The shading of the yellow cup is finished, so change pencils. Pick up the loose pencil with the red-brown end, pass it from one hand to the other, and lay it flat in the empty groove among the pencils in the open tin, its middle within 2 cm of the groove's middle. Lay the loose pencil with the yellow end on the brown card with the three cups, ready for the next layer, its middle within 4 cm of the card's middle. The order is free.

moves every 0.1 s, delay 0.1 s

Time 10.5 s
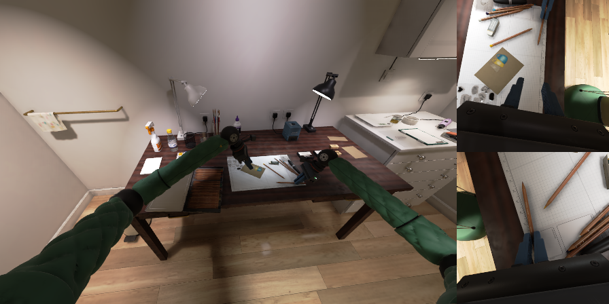C538 R595671393452588502504500600006e662630272 L529641396552585498496500400035e399629331

R479465499
R464469500
R453478501 L499499499
R448485501 L502501499
R448487502 L506504499
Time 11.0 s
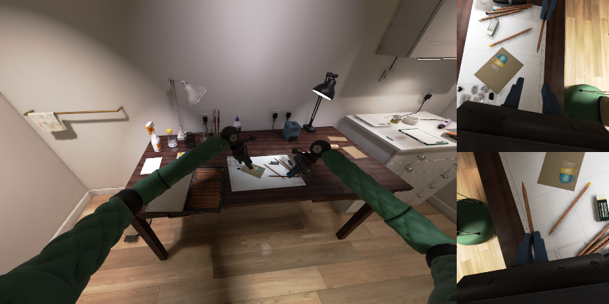C538 R579657393452588502504500600006e660630279 L529641396552585498496500400035e399629331

R455489501 L512509497
R464490500 L517513497
R476493500 L518515497
R484495499 L517516497e520509500
R493497499 L514515498500500500500e518508499
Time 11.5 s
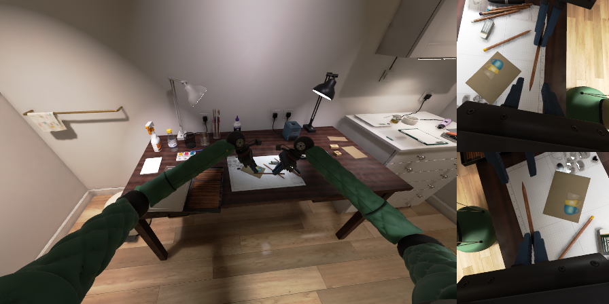C538 R560654394452588502504500600006e650636288 L537648395552586498496500400035e404631331

L512512498e516506500
R499498499 L509509499
L505505499
L501501499
hold
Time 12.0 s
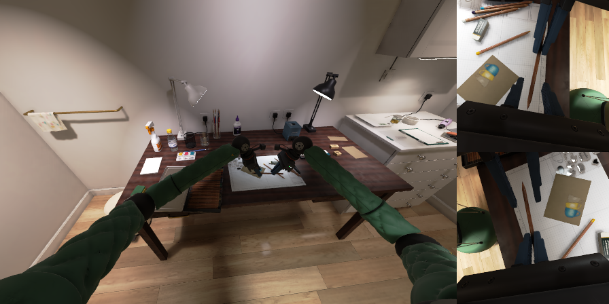C538 R559653394452588502504500600006e649637289 L542653395552586498496500400035e409634330

L499499498
hold
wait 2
L499498499500500500465
hold
hold
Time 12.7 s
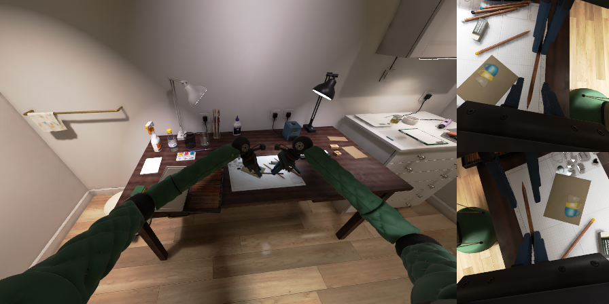C538 R559653394452588502504500600006e649637289 L542653395552586498496500400034e409635330

hold
hold
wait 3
R499498499500500500528
hold
hold
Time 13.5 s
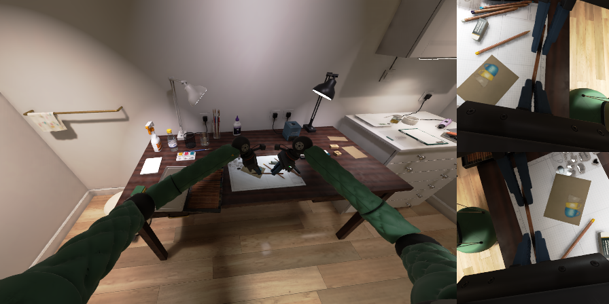C538 R559653394452588502504500600021e649637289 L542653395552586498496500400007e409635330

hold
R502496499 L496498499
R506492499 L489499499
R511489503500504500500 L478499499
R513489509500509500500 L465500499
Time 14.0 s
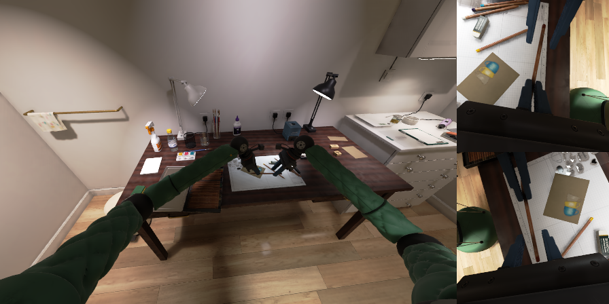C538 R561652394452587502504500600034e650636289 L539654395552586498496500400007e407635330

R512492514500513500497 L452500500
R507498518500516500500 L445500500e464501485
R502503520501518500500 L443501500e463501483
R500505520501519501500 L443502499e463499483
R500506520500519501500 L444501500e464497483
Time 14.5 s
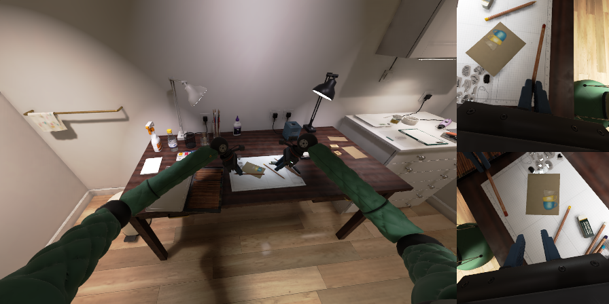C538 R565651403454587515531500595031e650636289 L513655395552585498496500400007e389635322

R500506520500519500500 L443500500e465496482
R500506520501519500500 L443501500
R499505520501518500500 L444502499
R500505520501518500497 L443502499
R500504519501518500500 L444501500
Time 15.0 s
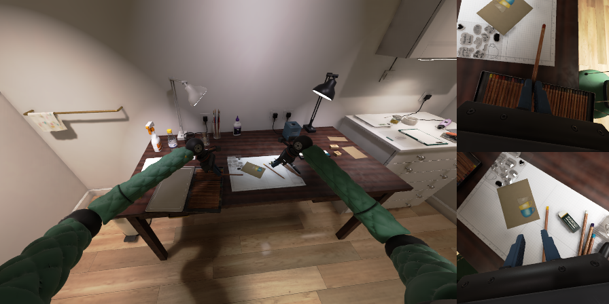C538 R566655415460587530561500579031e645641290 L484656396552586498496500400007e368633312

R501504516500517500500e480514508 L450500500
R501503513500513500500e474520507 L459500499
R500502510501509500500e471522505 L470500499
R499501506501506500500e475518504 L480500499
R500499503500504500500e483511504 L489499499
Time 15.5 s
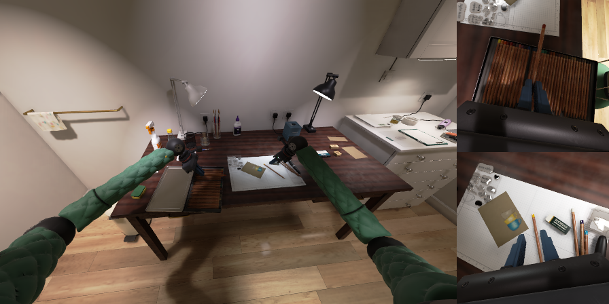C538 R567657422468586539578500563028e636649292 L463657396552585498496500400007e354629302

R500499500e490505505
hold
hold
L498503501500500501500
L495508503500500502500
L493514506500500502500
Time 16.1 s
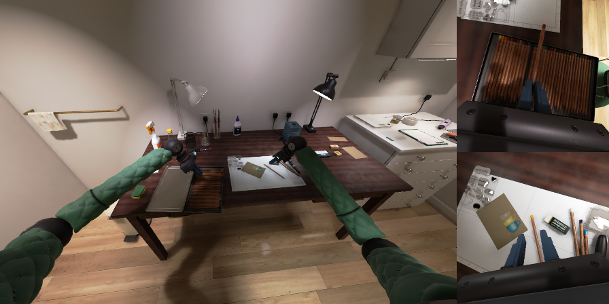C538 R567657423469586540579500561028e632652292 L460658397551586498496500400007e353628301

L491518507501500503500
L493517505
R499498499 L495513503500500502500
L497511501
L499510500
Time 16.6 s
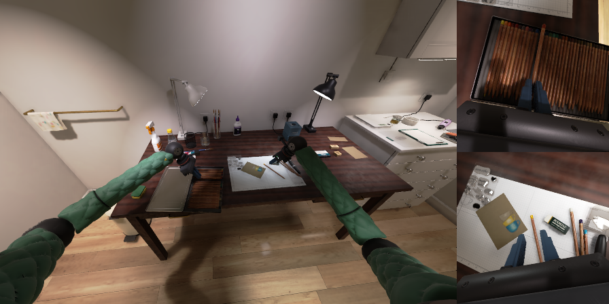C538 R567657423469586540579500561028e632652292 L457666400548588498496500400007e354629301

L499509499
L499506499
L499503499
hold
L500499499
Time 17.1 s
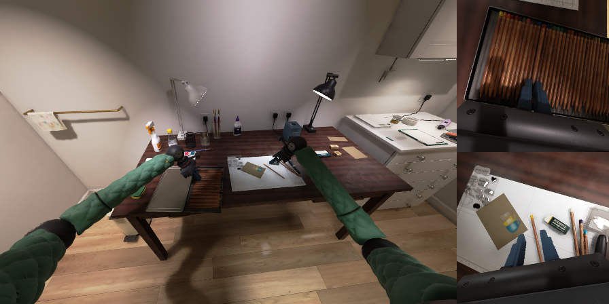C538 R567657423469586540579500561028e632652292 L457671400547588498496500400007e354631301

hold
L500499499500500500511
hold
hold
L499498499
hold
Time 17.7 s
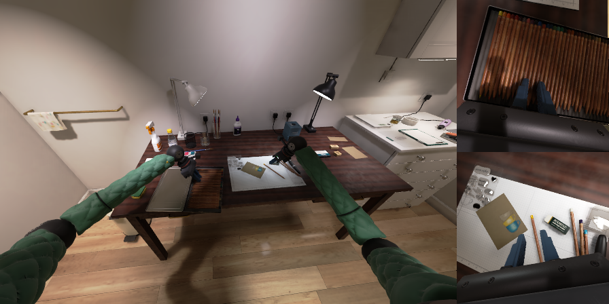C538 R567657423469586540579500561028e632652292 L457671400547588498496500400018e354631301

hold
hold
R501502498e492506501 L500494499
R502508496e487511497 L500488499
R504515494e482518492 L499477499
R506519492e478522489 L498468500500500499532
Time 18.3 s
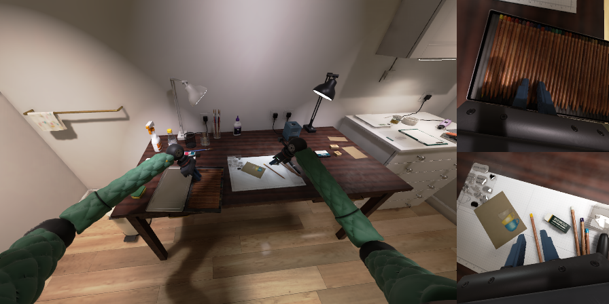C538 R568660422469586540579500561028e630654291 L457668400547588498496500400018e354630301

R505520492500500499500e474523489 L497462500500500497500
R503516494e472521492 L496460499500500496540
R502512497e476516496 L496465499500500497526
R501512497e481512497 L497471499500500498513
R500509499500500500500e488506500 L499481499500500498500
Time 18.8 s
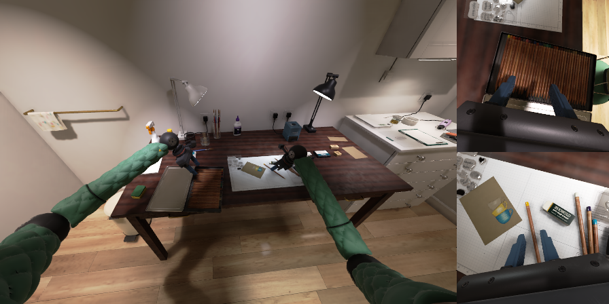C538 R570669420470587540579500561028e619665284 L456649400551586498496500400071e351624303

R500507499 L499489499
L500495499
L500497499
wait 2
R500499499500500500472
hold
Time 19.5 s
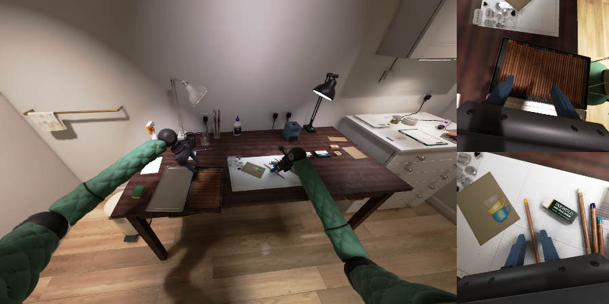C538 R570672420470587540579500561028e617667283 L456646400552585498496500400071e350623304

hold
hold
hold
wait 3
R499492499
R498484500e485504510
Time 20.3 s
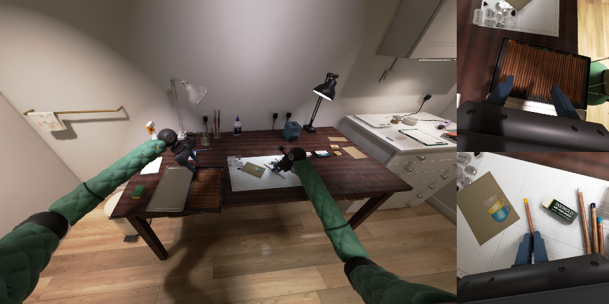C538 R570672419469587539579500561006e617667282 L456646400552585498496500400071e350623304

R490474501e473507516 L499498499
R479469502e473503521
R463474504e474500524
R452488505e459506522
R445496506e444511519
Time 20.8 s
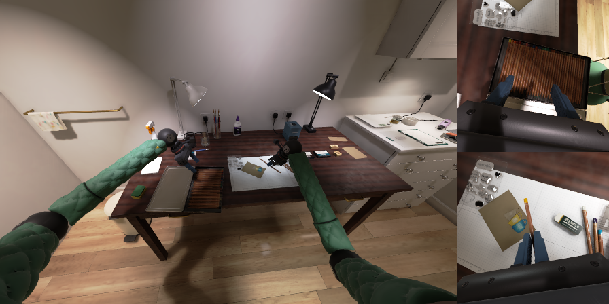C538 R559661421470587539579500561007e607669289 L455646400552585498496500400071e350623304

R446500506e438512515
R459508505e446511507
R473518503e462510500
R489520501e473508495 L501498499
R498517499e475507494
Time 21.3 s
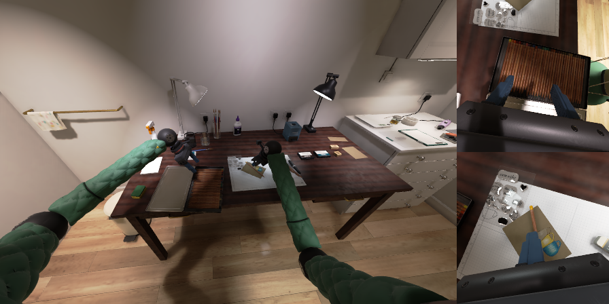C538 R538666424470587539579500561000e582675293 L456646400552585498496500400071e351623303

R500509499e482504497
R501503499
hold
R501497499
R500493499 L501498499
